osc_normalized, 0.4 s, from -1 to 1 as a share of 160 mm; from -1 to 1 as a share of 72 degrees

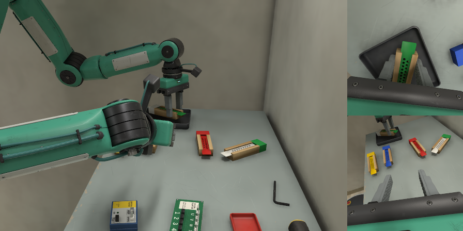R 592 -156 969, 17 87 -46, 98 -19 0, 54. L 606 265 864, 7 -5 -100, -62 -78 0, 39. Camera 667 -887 1304, -5 93 -37, 100 6 2

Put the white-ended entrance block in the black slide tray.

[0.000, 0.000, 0.000, 0.000, 0.000, 0.000, 0.01, 0.004, -0.007, -0.108, 0.032, 0.038, 0.000, 0.48]
